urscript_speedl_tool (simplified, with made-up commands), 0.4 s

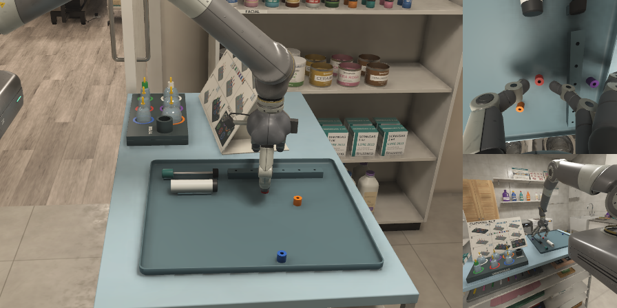R 101 655 1148, 0 100 3, 10 -3 99, 36, tips 0 -31 175, 30 121 161, 0 28 178, -30 124 157. Base. Camera 703, 1 46 89, 100 -3 0

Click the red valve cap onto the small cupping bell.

speedl(in_tool([0.000, 0.000, 0.039, 0.00, 0.00, 0.00]), a=5)
rq_move(219)
set_thumb([0.000, 0.012, 0.000])
set_index([0.000, 0.000, 0.000])
set_middle([0.000, -0.012, 0.000])
set_ring([0.000, 0.000, 0.000])
set_base([0.000, 0.000, 0.000])
